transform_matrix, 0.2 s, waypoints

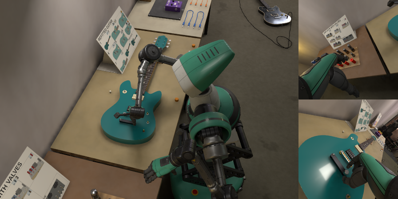R 450 -21 81, 1 -1 -100, 9 -100 1, 16, tips 15 25 124, 15 69 126, 6 43 72, -10 41 63, -22 40 56. L 337 416 258, 0 0 -100, -100 0 0, 96, tips 15 12 123, 21 -106 124, 4 -106 125, -13 -107 122, -28 -104 102. Base. Camera 393 1038 1400, -2 -68 -74, -100 6 -3
right matrix: 0.996 0.086 0.012 0.450 0.086 -0.996 -0.011 -0.021 0.011 0.012 -1.000 0.081; gripper: 0.016; thumb: 0.015 0.025 0.124; index: 0.015 0.069 0.126; middle: 0.006 0.043 0.072; ring: -0.010 0.041 0.063; little: -0.022 0.040 0.056
left matrix: 0.000 -1.000 -0.001 0.337 -1.000 0.000 -0.001 0.416 0.001 0.001 -1.000 0.258; gripper: 0.096; thumb: 0.015 0.012 0.123; index: 0.021 -0.106 0.124; middle: 0.004 -0.106 0.125; ring: -0.013 -0.107 0.122; little: -0.028 -0.104 0.102
base: 0.000 0.000 0.000

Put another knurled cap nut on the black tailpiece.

right matrix: 0.996 0.086 0.012 0.450 0.086 -0.996 -0.011 -0.021 0.011 0.012 -1.000 0.085; index: 0.015 0.068 0.126; middle: 0.006 0.043 0.074; ring: -0.010 0.041 0.064; little: -0.022 0.040 0.058
left matrix: 0.000 -1.000 0.000 0.337 -1.000 0.000 -0.001 0.415 0.001 0.000 -1.000 0.258
